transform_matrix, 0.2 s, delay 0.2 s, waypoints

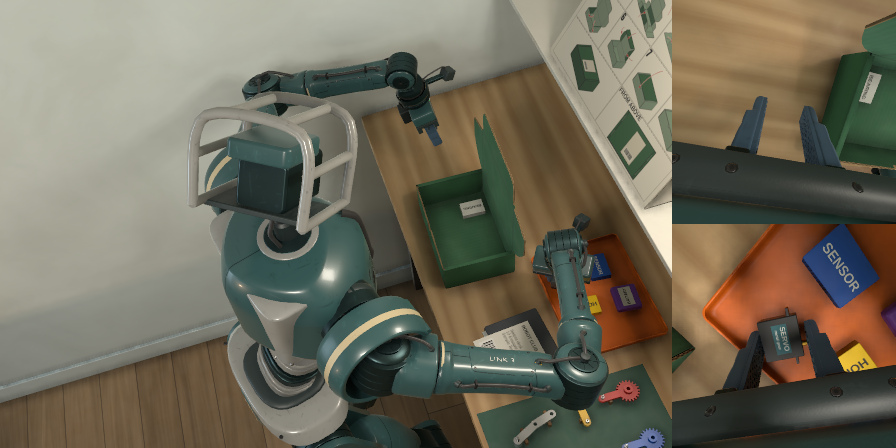R 518 -121 23, 21 17 -96, 64 -77 0, 41. L 489 294 122, 22 -13 -97, -34 -94 5, 35. Base. Camera -161 -821 1591, 19 57 -80, 85 -50 -16
right matrix: 0.739 0.640 0.211 0.518 0.617 -0.768 0.171 -0.121 0.272 0.004 -0.962 0.023; gripper: 0.041
left matrix: 0.915 -0.342 0.215 0.489 -0.320 -0.939 -0.129 0.294 0.246 0.049 -0.968 0.122; gripper: 0.035
base: 0.000 0.000 0.000

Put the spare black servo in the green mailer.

right matrix: 0.738 0.641 0.208 0.513 0.618 -0.767 0.172 -0.130 0.270 0.001 -0.963 0.043; gripper: 0.021
left matrix: 0.915 -0.342 0.215 0.489 -0.320 -0.939 -0.129 0.294 0.246 0.049 -0.968 0.123
